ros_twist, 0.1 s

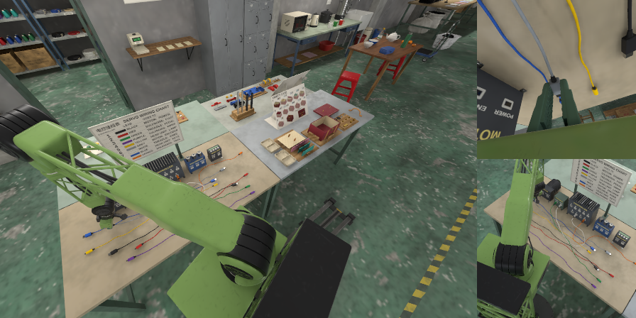R 793 282 45, 19 29 -94, -83 56 1, 15. Base. Camera -12 133 1062, 40 -52 -75, -79 -61 0

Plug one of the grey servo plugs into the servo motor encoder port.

twist: {linear: {x: 0.016, y: -0.064, z: 0.009}, angular: {x: -0.02, y: -0.01, z: -0.99}}
gripper: {position: 0.000}
cmd_vel: {linear: {x: 0.000, y: 0.000}, angular: {z: 0.00}}
